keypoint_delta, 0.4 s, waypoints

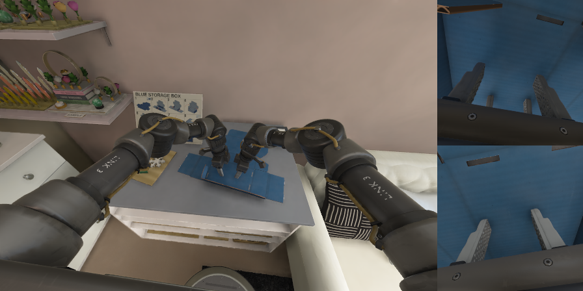R 103 677 480, -20 98 6, -26 0 -97, 58. L 27 664 490, 19 98 -1, 32 -5 95, 70. Base. Head 6 45. Camera 694, 0 71 70, 100 0 0

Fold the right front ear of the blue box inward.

R499516498500500502499499494 L498504500502504488502495488 B500500500
